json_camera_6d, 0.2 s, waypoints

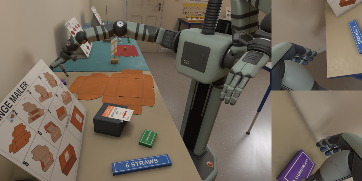R -454 -85 1035, -7 87 49, -91 15 -39, 81, tips 13 -10 103, 18 88 104, 3 89 105, -10 89 102. L 270 5 488, -4 87 50, 76 -29 58, 81, tips 13 10 103, 18 -89 104, 3 -89 105, -11 -90 102. Base. Camera 1318, 4 -87 -50
{"right": {"position": [-0.454, -0.085, 1.035], "rotation": [0.416, 0.470, -0.778, -0.907, 0.149, -0.394], "gripper": 0.081, "thumb": [0.013, -0.010, 0.103], "index": [0.018, 0.088, 0.104], "middle": [0.003, 0.089, 0.105], "ring": [-0.010, 0.089, 0.102]}, "left": {"position": [0.270, 0.005, 0.488], "rotation": [-0.645, -0.406, 0.648, 0.763, -0.294, 0.575], "gripper": 0.081, "thumb": [0.013, 0.010, 0.103], "index": [0.018, -0.089, 0.104], "middle": [0.003, -0.089, 0.105], "ring": [-0.011, -0.090, 0.102]}, "base": [0.000, 0.000, 0.000]}

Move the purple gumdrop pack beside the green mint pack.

{"right": {"position": [-0.453, -0.070, 1.042], "rotation": [0.416, 0.470, -0.778, -0.907, 0.150, -0.394], "gripper": 0.081, "thumb": [0.013, -0.009, 0.103], "index": [0.018, 0.088, 0.104], "middle": [0.003, 0.088, 0.105], "ring": [-0.010, 0.089, 0.102]}, "left": {"position": [0.270, 0.005, 0.488], "rotation": [-0.645, -0.407, 0.647, 0.763, -0.294, 0.575], "gripper": 0.081, "thumb": [0.013, 0.010, 0.103], "index": [0.018, -0.089, 0.104], "middle": [0.003, -0.089, 0.105], "ring": [-0.011, -0.090, 0.102]}, "base": [0.000, 0.000, 0.000]}
